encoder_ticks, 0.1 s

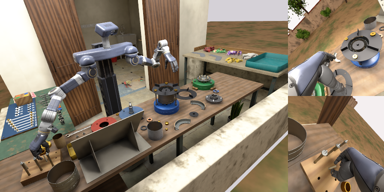R joints 78 73 -80 57 40 -67 58, 453 -696 87, 0 0 -100, 27 -96 0, 9, tips 15 30 124, 15 64 125, 7 44 74, -10 40 66, -22 39 59. L joints 90 72 -45 110 82 -101 3, 372 409 293, 0 0 -100, -100 9 0, 96, tips 15 12 123, 21 -106 124, 4 -106 125, -13 -107 122, -28 -104 102. Torso joints 565. Base. Camera 1378 -570 782, -74 49 -47, 59 80 -9
2932,2879,1142,2692,2498,1281,2712,9,15,30,124,15,64,125,7,44,74,-10,40,66,-22,39,59,3074,2865,1536,3302,2980,901,2087,96,15,12,123,21,-106,124,4,-106,125,-13,-107,122,-28,-104,102,565,0,0,2048

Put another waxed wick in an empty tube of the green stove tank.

2932,2879,1142,2692,2498,1281,2712,5,15,32,124,16,60,125,7,44,73,-10,40,65,-21,39,58,3074,2865,1536,3302,2980,901,2087,96,15,12,123,21,-106,124,4,-106,125,-13,-107,122,-28,-104,102,565,0,0,2048
